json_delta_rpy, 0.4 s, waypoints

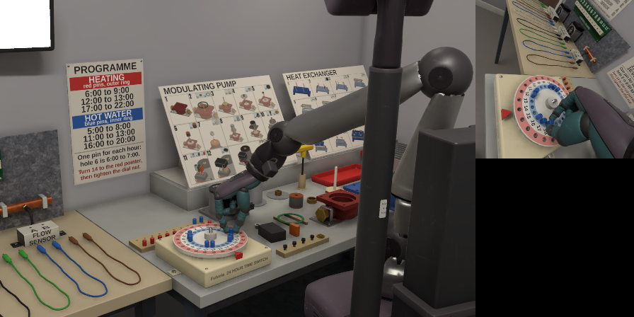R 284 286 75, 1 0 -100, 43 90 0, 0, tips 15 36 124, 17 56 126, 7 45 63, -10 42 56, -22 41 51. Base. Camera -823 703 585, 89 -35 -28, -36 -93 1

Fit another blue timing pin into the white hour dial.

{"arm": {"position": {"x": -0.2, "y": 0.2, "z": -5.8}, "thumb": {"thumb_x": 1.0, "thumb_y": 11.3, "thumb_z": -3.9}, "index": {"index_x": 1.9, "index_y": -13.1, "index_z": -4.9}, "middle": {"middle_x": 0.0, "middle_y": -0.6, "middle_z": 0.6}, "ring": {"ring_x": 0.3, "ring_y": -0.1, "ring_z": 0.1}, "little": {"little_x": 0.6, "little_y": -0.5, "little_z": 0.3}}}
